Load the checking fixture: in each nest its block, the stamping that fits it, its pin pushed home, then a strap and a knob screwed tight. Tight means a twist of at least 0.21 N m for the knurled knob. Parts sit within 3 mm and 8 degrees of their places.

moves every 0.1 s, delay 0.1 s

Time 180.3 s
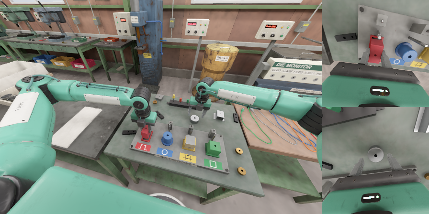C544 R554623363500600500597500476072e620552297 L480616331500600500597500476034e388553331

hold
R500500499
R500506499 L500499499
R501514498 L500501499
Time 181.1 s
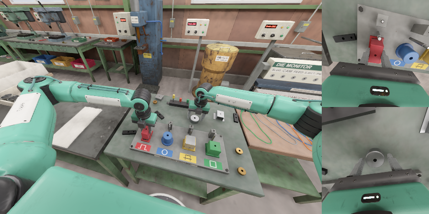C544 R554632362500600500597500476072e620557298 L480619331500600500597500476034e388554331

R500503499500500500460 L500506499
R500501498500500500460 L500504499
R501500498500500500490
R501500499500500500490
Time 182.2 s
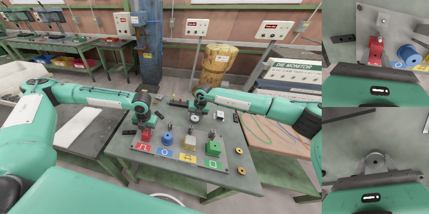C544 R554633362500600500597500476055e620558298 L480621331500600500597500476044e388556332

hold
L500496499
L500489499
L500479500
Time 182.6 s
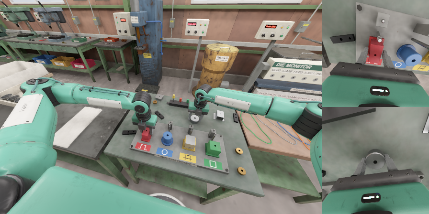C544 R554633362500600500597500476055e620558298 L480619331500600500597500476044e388555332

L501470501500499500500
R500496499 L504468504498497499500
R500490499 L507474509495495498500e502488501
R500479499 L510483515493492497500
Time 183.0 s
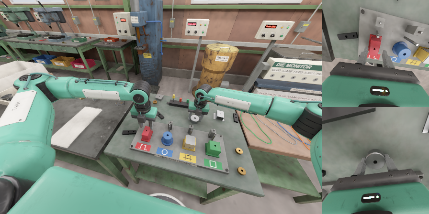C544 R554632362500600500597500476055e620557298 L481608333501600498598498479044e388551331

R499468498 L514491520491489496500
R496461495e501478499 L516496523490488496500
R491463490 L517499524489488495500
R484468485 L517500524489487495488
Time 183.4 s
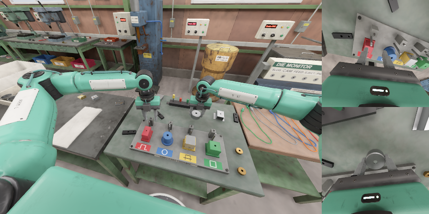C544 R552617360499600500597501476055e621550297 L488606343510598482599489499044e392551334

R477474480 L516501525489487495500
R470478475 L517499525490487495500
R465483469 L517498525490487495500
R462486466 L517498525490487495500
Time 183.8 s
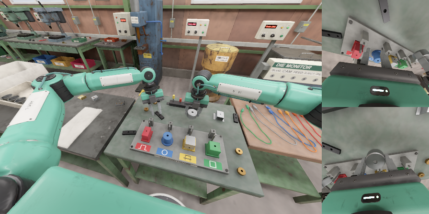C544 R540608350500600500597500476055e618544298 L496606355522593469597484521032e397555336

R460488465500500500500 L517498525489487495500
R460488465 L518499525489487495500
R460488465e478489511 L518498526490487495500
R461489466 L517499526490487495500
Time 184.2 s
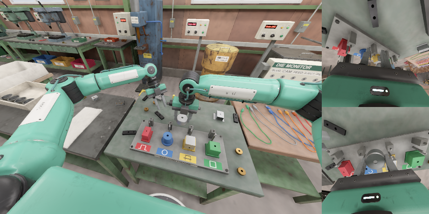C544 R524603337500600500597500476055e612542302 L502605365534585461590482539032e402559338

R463491468500500500500 L517498526489487495500e521508507
R470501474 L518498526489487495500
R481516482 L518498527490487495500
R491524491 L519498527490487495500
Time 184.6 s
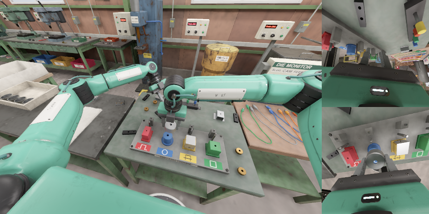C544 R510602325500600501597500476055e602538307 L510604377549575455579484559032e411562341

R498523496 L519498527489487495500
R501515498 L518498526489487495500
L517497526490487495500
L517497527490487495500
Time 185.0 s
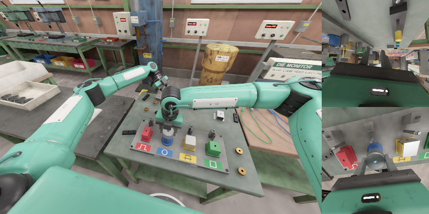C544 R508611323500600500597500476055e599543308 L517604390563563454565490576032e421567343

L517497527489487496500e534504503
L516501524491488496500
L512508517494491497500
R500499499 L506511509496495498500
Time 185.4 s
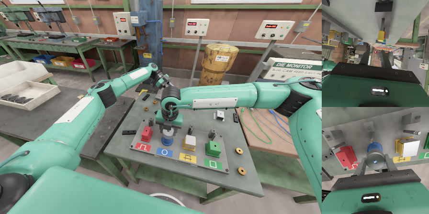C544 R508611323500600500597500476055e599543308 L524605402575551459549499587032e435570344

hold
hold
L500498498
hold
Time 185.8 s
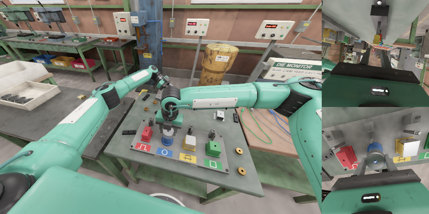C544 R508611323500600500597500476055e599543308 L525607403576550459547500588032e437572344

hold
hold
L501498497
hold
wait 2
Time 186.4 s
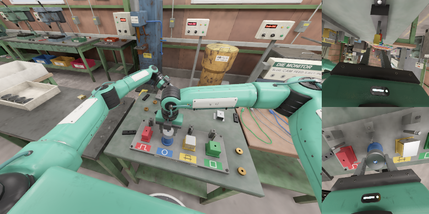C544 R508611323500600500597500476055e599543308 L525606403576550459547500588032e437572344

R500500499 L500505498
R500502500 L500510497
R500504500 L500514497
R500507500 L499516497
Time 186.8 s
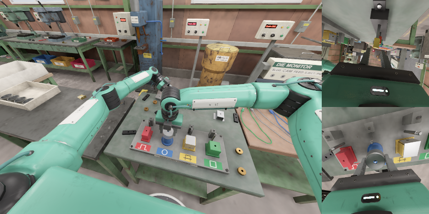C544 R508612323500600500597500476055e599544308 L525611403576550459547500588032e437574344

R500510499 L500513497
R500512499 L500507498500500500469
R500513499 L500502499
R500512498 L500500498
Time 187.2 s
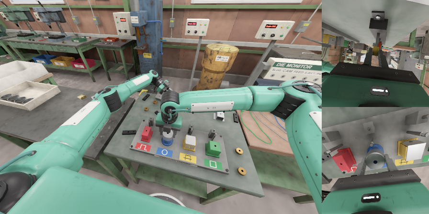C544 R508618324500600500597500476055e599547309 L525615403576550459548500588016e439576343

R500508499 L500500498
R500505499
hold
hold
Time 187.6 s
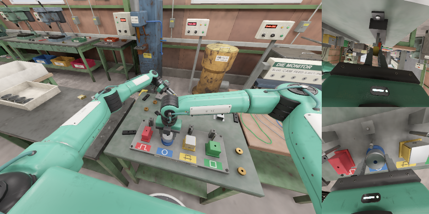C544 R508620324500600500597500476055e599549309 L525615403576550459548500588015e439576343

hold
R500500499500500500510
hold
hold
hold
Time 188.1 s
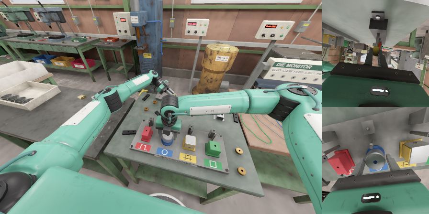C544 R508621324500600500597500476065e598549309 L525615403576550459548500588015e439576343

R501495499
R501488499
R501478499
R501468499500501500500
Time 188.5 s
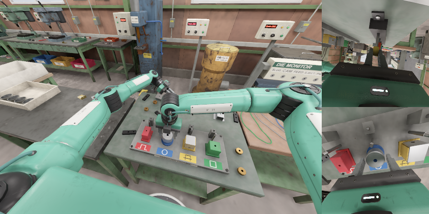C544 R508616323500600500597500476065e599546309 L525615403576550459548500588015e439576343

R503465500500503500500
R506469502500505500500e507482495
R509477504500509500500e507487495
R512486505500512500500e511492494
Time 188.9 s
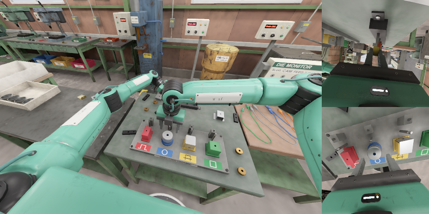C544 R510603325500600500595500468065e602539307 L525615403576550459548500588015e439576344

R514494506500515500500
R517499508500517500500
R518502508500518500500
R519503508500519500500
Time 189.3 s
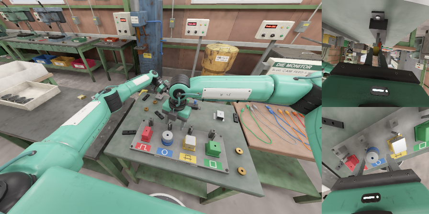C544 R517602328500600500584501446065e607538304 L525615403576550459548500588015e439576344

R518503508500519500500
R518503509500519500500
R518503509500518500500
R518502509500518500500
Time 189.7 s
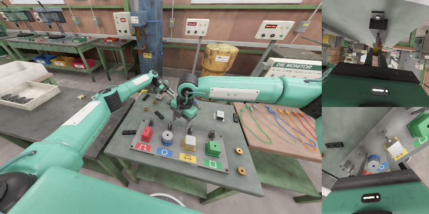C544 R525604333499600500565500424065e613539301 L525615403576550459548500588015e439576343

R518502508500519500491 L500497498
R518503508500519500500 L500492498
R518503508500518500500 L500481498
R518503508500518500500e509499493 L499470498e497484502
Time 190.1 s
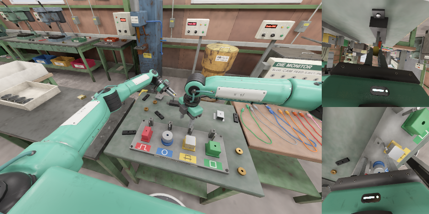C544 R533605337499600500541500409056e618539298 L525611402576550459548500588015e437574344

R518502508500519500500 L499464496501500500500
R518502508500519500500 L500464492503501501500
R518503508500518499500 L500469488504503502500
R518503508500518499500 L501475483505504502500
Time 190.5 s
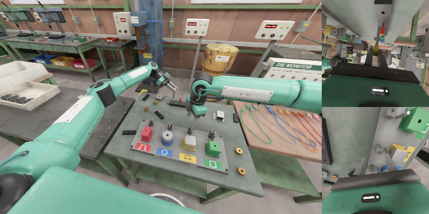C544 R540606340499600500517500401056e621539295 L525599401575552460548498587015e433569345

R518502508500519500500 L501483478508505503500
R518502508501519500500 L500491472510507504500
R518502508501519500500 L500497467511508505500e484490499
R518503508500518500500 L500503464513509506500e483487498
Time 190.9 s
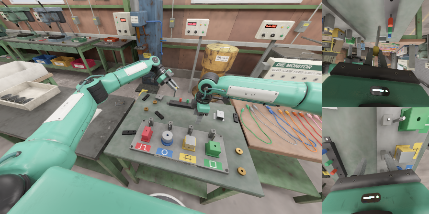C544 R549608345500600500484500401056e626540292 L525593389567563461558489581015e422562344

R518503509500518500500 L500505462514510506500
R518503509500519500500 L501506462514510506500
R518503508500519500500 L501505462514509506500
R518503508500518500500 L500506462514509507500
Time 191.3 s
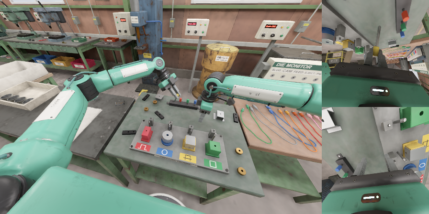C544 R557610349499600500457500410056e629541289 L526596372555577467570479568015e415557343

R518502508500518499500 L500505462514510506500
R518502508500519499500 L500505462514510506500e499487500
R517503509500519500500 L501506463513510506500e501483500
R517503509501518500500e503501497 L501506463514510507500e504484501
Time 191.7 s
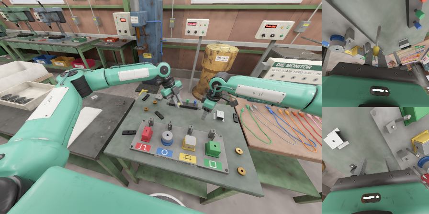C544 R564611353500600500436500423056e630542288 L526599358545586476580473554015e413553342

R518503508501518500500 L501505463514509507500e506485501
R518501508500519500500 L500504463514509506500
R518503508500519500500 L500505463514510506500
R518502509500518500500 L501505464514510507500
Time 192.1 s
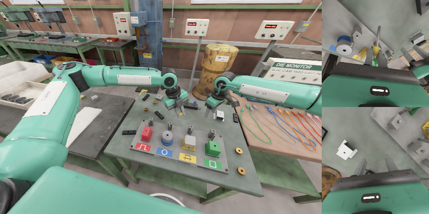C544 R572613357500600500417500444056e632542286 L526601343534594491589472536015e415546343

R518502509500518500500 L501505463514509507500
R517503508500519500500 L501504463514509506500
R517503508500519499500 L501503464514510506500e528481501
R517502508500518499500 L500504464513510507500e531481501
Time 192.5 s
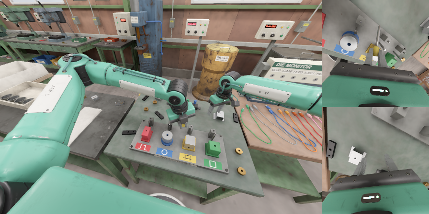C544 R580614361499600500405499470056e633543285 L527604327524597507595475517015e423539344

R518502508500518500500 L501504464514509506500e536483500
R518503508500519500500 L501504464514509506500e542484498
R517503508500519500500 L501504464514510507500e546484496
R517502509500518500500 L501503464514510506500e549484493
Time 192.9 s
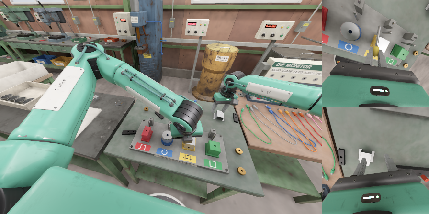C544 R588616365500600500400500498056e634544285 L528606311517595525599483498015e439530343

R517502509500518500500 L501504465513509506500
R517502508500519499500 L501505466513509506500
R515506507500516499500 L501509470512508505500
R510512505501512500500 L501516476509506504500
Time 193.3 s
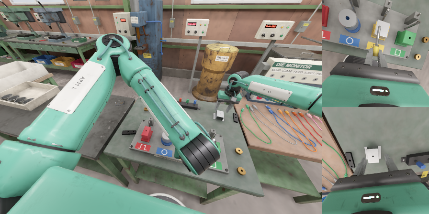C544 R596618369500600499404500526056e633545285 L529608297513590542598495482015e463524339

R505512503501507500500 L500525483506504503500
L499532490503503502500e526518495
R499500500 L498531496e516518497
L498523498
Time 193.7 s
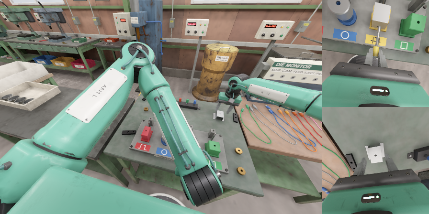C544 R598622371499600500406499535056e633548285 L529620291512587548597501476015e480528334

L499514499
hold
hold
hold
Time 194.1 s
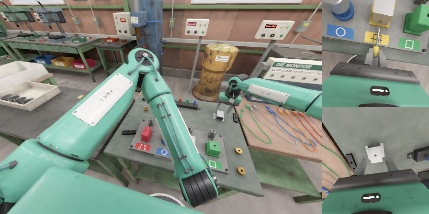C544 R598622371500600500406500534056e633548285 L529625291512587548597500476015e483533334

L499499499501500500500
hold
R497498500
hold
hold
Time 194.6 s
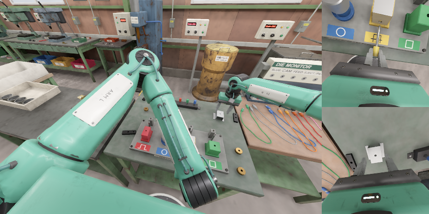C544 R598622371500600500406500534056e633548286 L529625291512586549597501476015e483533334

hold
R500506498 L499499500
R500515498 L499499501
R499519499 L500499504
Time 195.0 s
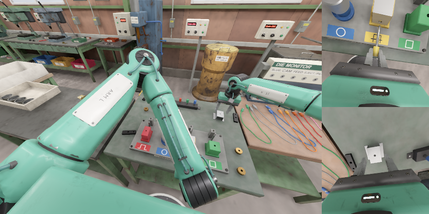C544 R598624370500600500406500534056e633549286 L529625291512587549597501476015e483533334

R499519499 L501499506
R499514499 L501499508
R499508499500500499460 L502499510
R499503499500500499460 L502499511
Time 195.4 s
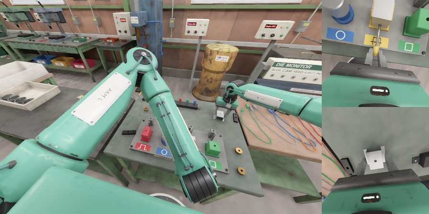C544 R598631370500600500406500534055e632552286 L530625294511587549597501476015e480532335

R499500499500500500460 L502499511
R499500499500500500490 L502499512500500500500
R499500499500500500490e497497503 L503499514
R499500500500500500490e498499502 L503500515
